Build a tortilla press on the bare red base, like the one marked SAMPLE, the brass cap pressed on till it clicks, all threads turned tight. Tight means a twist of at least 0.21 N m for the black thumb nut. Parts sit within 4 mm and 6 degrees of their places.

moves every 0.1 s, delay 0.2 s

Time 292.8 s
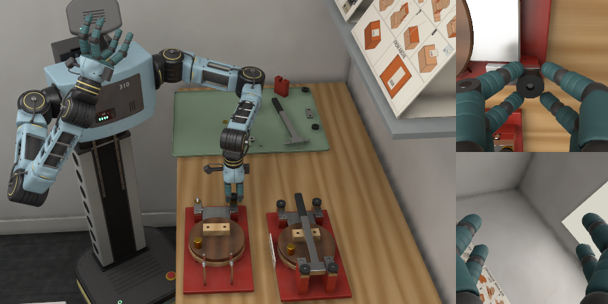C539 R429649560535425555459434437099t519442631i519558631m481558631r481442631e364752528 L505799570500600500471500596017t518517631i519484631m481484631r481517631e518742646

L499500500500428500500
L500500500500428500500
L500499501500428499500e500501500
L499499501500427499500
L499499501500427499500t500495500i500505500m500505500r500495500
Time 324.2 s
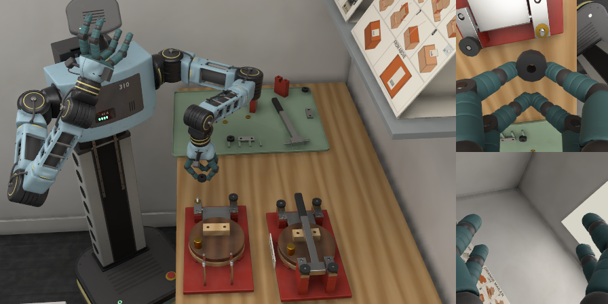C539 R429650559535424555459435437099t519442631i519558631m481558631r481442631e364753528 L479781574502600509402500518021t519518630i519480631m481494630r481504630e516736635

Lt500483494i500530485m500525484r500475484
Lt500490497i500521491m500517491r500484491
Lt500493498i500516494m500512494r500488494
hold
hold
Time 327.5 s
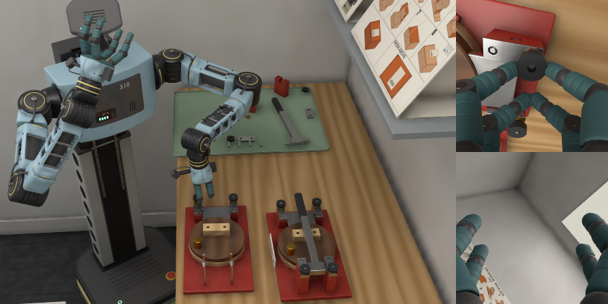C539 R429649560536425555459434437099t519442631i519558631m481558631r481442631e364752528 L482798569508600500499500600022t519518630i519481630m481494630r481504630e515740635

L491499490499572500500
L489499492500572500500i500533482
L488499495500573500500e499497497
L486499498500573500500e499496497
L486499500500573500500e500497499
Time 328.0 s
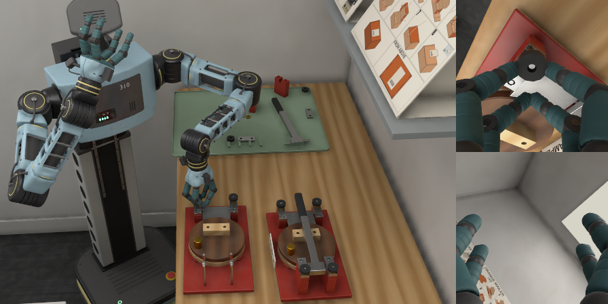C539 R429650559536425555459434437099t519442631i519558631m481558631r481442631e364752528 L479798563504600493589500546021t519518630i519481630m481494630r481504630e515739634

L486499503500572500500e499498498
L487499506500572501500
L488499509500572500500
L490499511500572500500t500484494i500526488m500523486r500478486
L493499513500572500500t500495498i500509497m500508496r500492496
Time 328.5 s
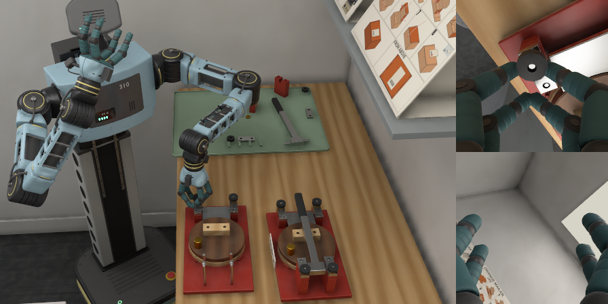C539 R429649559535424555459434437099t519442631i519558631m481558631r481442631e364752529 L473798564495600493581500441021t519518630i519481630m481494630r481504630e515738634

L495499514501573500500t500501500i500499500m500499500r500501500e500498499
L498499514501573500500t500503500i500497500m500497500r500503500e500497499
L501499512500564500500t500504500i500495500m500495500r500505500e501497501
L502499505500523500500t500510500i500489500m500483500r500519500e500499500
L502499497500477500500i500492501m500483501r500519501
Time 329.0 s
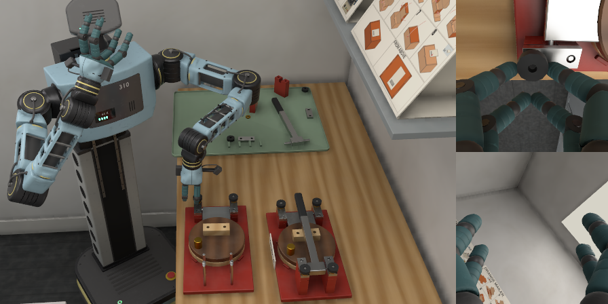C539 R429649560535425555459434437099t519442631i519558631m481558631r481442631e364752528 L471798569492600501486500401028t519522631i519478630m481491630r481507630e515737634

L502499492500444500500t500503500i500498500
L502499491500431500500t500498500i500502500e500501500
L505500493500428499500m500497500e500500500
L507499495501428499500e500499500
L509500499502427498500r500501500e499499498
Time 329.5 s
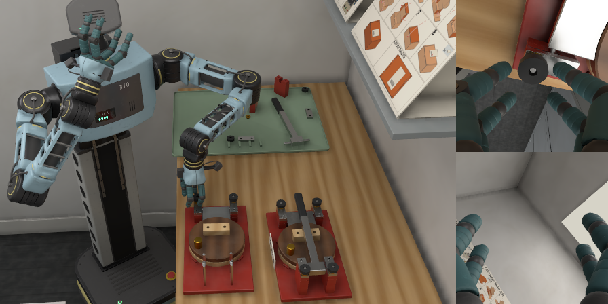C539 R429649560535425555459434437099t519442631i519558631m481558631r481442631e364752528 L473798566493600496551500414039t519527631i519473631m481474631r481526631e515738634

L509500502503427498500t500495500i500505500m500505500r500495500e499500498
L507500505504427499500t500489500i500511500m500510500e499501498
L505500507504428500500m500505500r500495500e500502500
L502500507503428500500t500496500i500505500m500505500r500495500e500502500
L500500506503428501500t500498500i500503500m500503500r500495500e499504499
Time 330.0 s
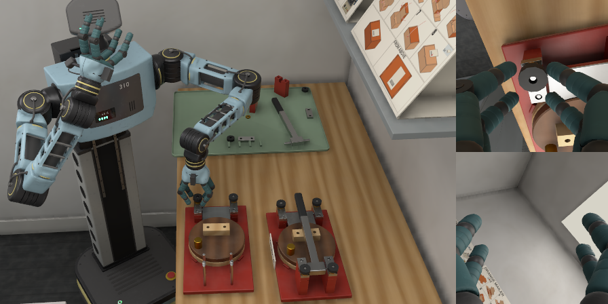C539 R429649560535425555459434437099t519442631i519558631m481558631r481442631e364752528 L476798567499600497600501507021t519518631i519481631m481480631r481522631e515738634

L499499504502428501500t500498500i500503499m500504499r500496499e499504499
L499499503501427501500t500493498i500510497m500510497r500491497e499504499
L499499502500427500500t500501500i500499500m500501500r500499500
L499500501500427500500t500502501i500498501
L499500501500428500500e499501498
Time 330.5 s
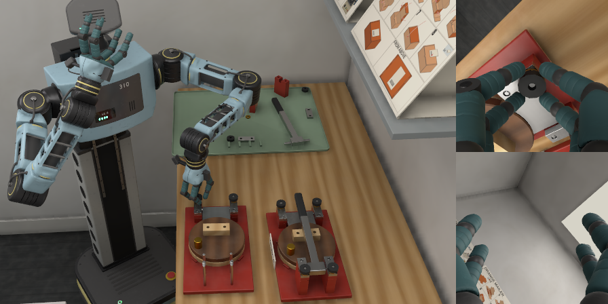C539 R429649560535425555459434437099t519442631i519558631m481558631r481442631e364752528 L477798568500600500538500592010t519513630i519488629m481487630r481514630e515739635

L499499501500428500500r500501501
L500499501500428500500
L500499501500428500500
L500500501500427500500
L499500501500427500500e499503499
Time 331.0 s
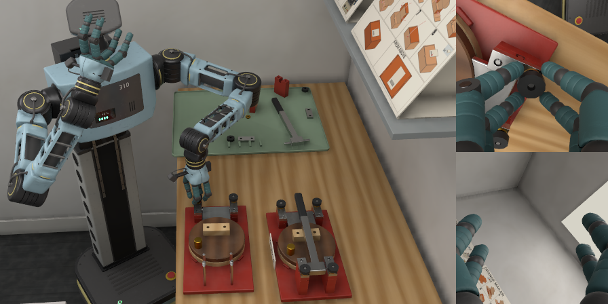C539 R429649560535425555459434437099t519442631i519558631m481558631r481442631e364752528 L477798568500600500435500576017t519517631i519484631m481484631r481516631e515741635

L499500501500427499500
L499499501500428499500t500494500i500505500m500504500r500495500
L499499501500428499500
L499500501500432500500m500504500e499504499
L500500501500452500500t500497499i500504499m500504499r500495499
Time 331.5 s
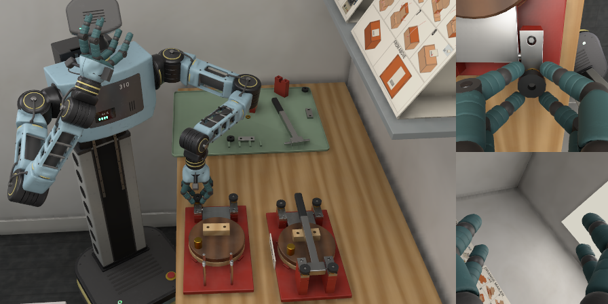C539 R429649560535425555459434437099t519442631i519558631m481558631r481442631e364752528 L476798568500600500403500475010t519513631i519487631m481486631r481513631e515743634

L500500501500475500500t500494497i500508497m500509497r500490496
Lt500500499i500500501m500501501r500499500
L499499502t500501501m500500501
Lt500502501i500498501
L499499502500504500500t500501501
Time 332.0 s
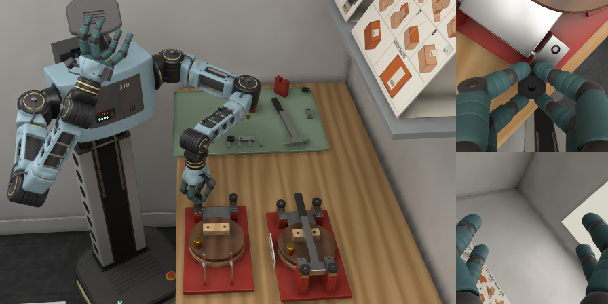C539 R429649560535425555459434437099t519442631i519558631m481558631r481442631e364752528 L477798568500600501422500437004t519510630i519490631m481489631r481511631e515743634

L499500502500525500500
L499500502500548500500
L499500501500565500500e500495498
L500500501499571500500t500499500
L499499501500572500500
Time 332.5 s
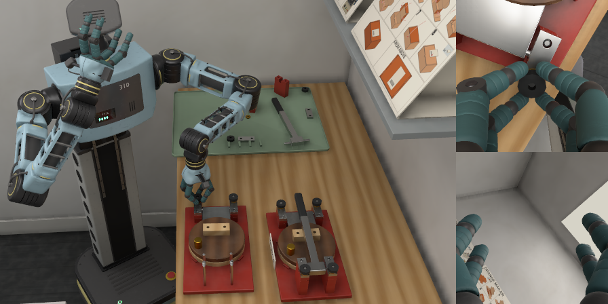C539 R429649560535425555459434437099t519442631i519558631m481558631r481442631e364752528 L476798568500600501402500479007t519511631i519488631m481489631r481511631e515743634

L499499501500572500500
L499499501500572500500i500501500e500496499
L500499501500573501500
L500499501500573500500
L500500501500573500500e500496499
